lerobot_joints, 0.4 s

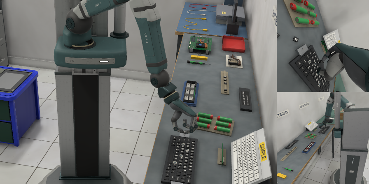R joints -50 49 113 -27 -39, 430 423 60, 44 -7 -90, 17 99 0, 3, tips 18 33 106, 18 58 108, 7 45 64. Torso joints 724. Base. Camera 1703 139 922, -88 7 -47, 5 100 4
{"j1.pos": -49.8, "j2.pos": 49.3, "j3.pos": 113.2, "j4.pos": -26.9, "j5.pos": -39.5, "grip.pos": 3, "thumb_x.pos": 18.3, "thumb_y.pos": 33.2, "thumb_z.pos": 106.5, "index_x.pos": 18.3, "index_y.pos": 57.8, "index_z.pos": 108.3, "middle_x.pos": 6.6, "middle_y.pos": 44.6, "middle_z.pos": 64.2, "t1.pos": 723.8, "forward.pos": 0.0, "left.pos": 0.0, "turn_left.pos": 0.0}

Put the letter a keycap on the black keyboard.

{"j1.pos": -49.9, "j2.pos": 53.8, "j3.pos": 111.2, "j4.pos": -29.4, "j5.pos": -39.4, "grip.pos": 0, "thumb_x.pos": 18.0, "thumb_y.pos": 34.6, "thumb_z.pos": 105.9, "index_x.pos": 19.2, "index_y.pos": 51.9, "index_z.pos": 104.5, "middle_x.pos": 6.6, "middle_y.pos": 44.6, "middle_z.pos": 64.2, "t1.pos": 723.8, "forward.pos": 0.0, "left.pos": 0.0, "turn_left.pos": 0.0}
